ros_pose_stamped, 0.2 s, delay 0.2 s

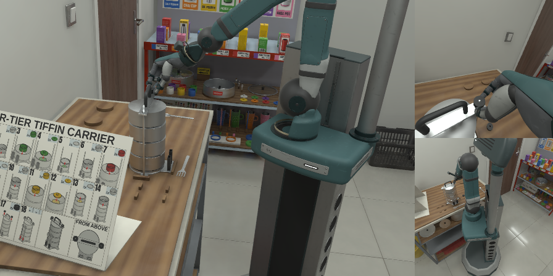R 234 -408 1148, 51 -16 -84, -28 -96 1, 10, tips 12 29 124, 15 65 126, 7 43 68. Base. Camera 1176 459 1620, -74 -51 -45, -59 80 6
pose: {position: {x: 0.2337, y: -0.4081, z: 1.1479}, orientation: {x: 0.951, y: -0.136, z: 0.275, w: 0.044}}
gripper: {position: 0.0104}
thumb: {thumb_x: 0.0119, thumb_y: 0.0291, thumb_z: 0.1237}
index: {index_x: 0.0151, index_y: 0.0655, index_z: 0.1255}
middle: {middle_x: 0.0069, middle_y: 0.0434, middle_z: 0.0676}
base: {forward: 0.0000, left: 0.0000, turn_left: 0.000}

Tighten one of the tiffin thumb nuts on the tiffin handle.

pose: {position: {x: 0.2342, y: -0.4098, z: 1.1481}, orientation: {x: 0.959, y: -0.122, z: 0.255, w: 0.036}}
gripper: {position: 0.0173}
thumb: {thumb_x: 0.0117, thumb_y: 0.0245, thumb_z: 0.1237}
index: {index_x: 0.0151, index_y: 0.0684, index_z: 0.1250}
middle: {middle_x: 0.0069, middle_y: 0.0435, middle_z: 0.0688}
